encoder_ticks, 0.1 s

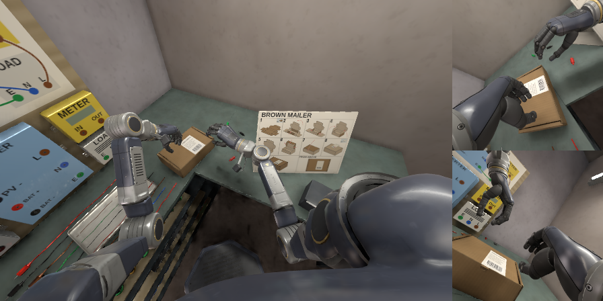R joints 40 10 -37 88 -88 42 97, 570 -94 161, 64 51 -58, 45 36 82, 30, tips 15 24 124, 21 69 125, 4 69 125, -13 70 122, -28 71 110. L joints -10 38 2 90 18 -95 -26, 551 67 181, 1 0 -100, -75 66 -1, 30, tips 15 -24 124, 21 -69 125, 4 -69 125, -12 -70 122, -28 -72 109. Torso joints 615. Base. Head -17 52. Camera 106 -22 669, 59 -18 -79, -29 -96 0
2506,2158,1622,3053,1047,2521,3148,30,15,24,124,21,69,125,4,69,125,-13,70,122,-28,71,110,1938,2485,2071,3067,2254,967,1748,30,15,-24,124,21,-69,125,4,-69,125,-12,-70,122,-28,-72,109,615,0,0,2048,1856,2641

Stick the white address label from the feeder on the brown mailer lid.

2506,2159,1622,3052,1048,2521,3147,30,15,25,124,21,70,125,4,69,125,-13,70,121,-28,71,110,1961,2479,2087,3111,2267,915,1728,30,15,-24,124,21,-68,125,4,-69,125,-12,-70,122,-28,-72,109,616,0,0,2048,1856,2641
